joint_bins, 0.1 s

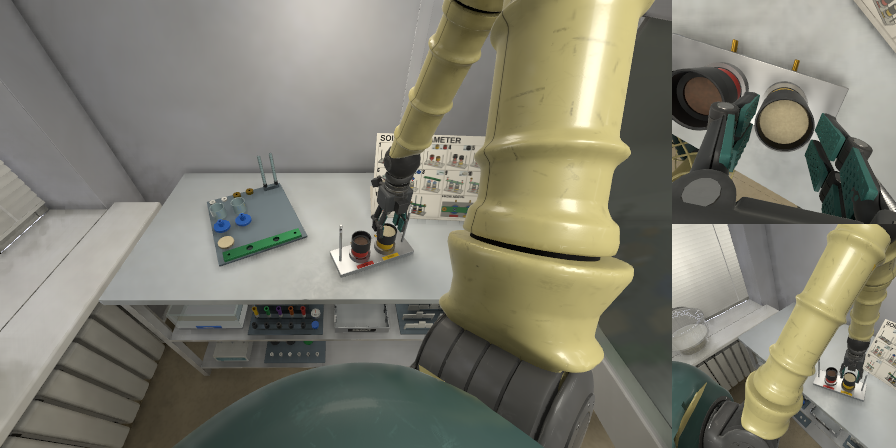R joints 154 26 -31 129 -22 -17 0, 456 -532 121, 0 1 -100, -30 -95 -1, 60. Torso joints 705. Head -39 45. Camera 113 -52 706, 55 -44 -71, -63 -78 0

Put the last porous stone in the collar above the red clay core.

131 126 128 128 129 125 128 136 128 128 128
